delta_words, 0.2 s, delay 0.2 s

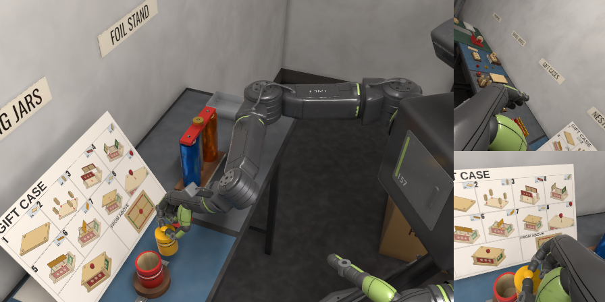R -142 783 624, -47 82 -34, -58 0 81, 3, tips 19 33 106, 18 59 108, 7 44 67, -10 42 60, -21 41 54. L 108 508 311, -75 27 61, 64 4 77, 96, tips 15 12 123, 21 -106 124, 4 -106 125, -13 -107 122, -28 -104 102. Base. Camera 942, 0 66 75, 100 0 0

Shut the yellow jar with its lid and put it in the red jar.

R left 31 down 6 near 17 tipleft 1 close 2t500501499i500497499m500500499r500500500l500500500 L right 0 tipaway 0 B500500500
